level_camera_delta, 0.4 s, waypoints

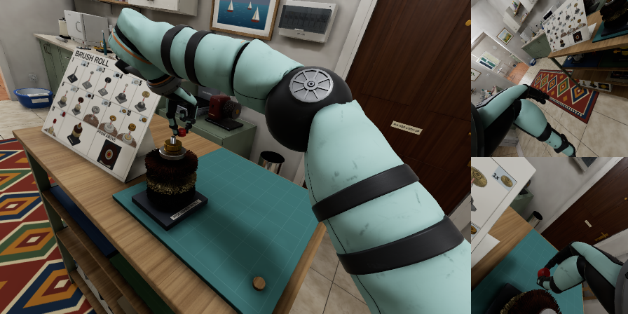R -94 205 467, -1 100 1, 69 0 73, 6, tips 13 26 104, 13 53 105, 6 37 54. L -367 140 -109, 0 100 0, 53 0 -85, 81, tips 13 10 103, 18 -89 104, 3 -90 105. Base. Head -33 14. Camera 1240, 8 48 87, 99 -17 0

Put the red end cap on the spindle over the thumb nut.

R503448441500500500494t501510497i502489497m500501499 L500500500500500500500 B500500500
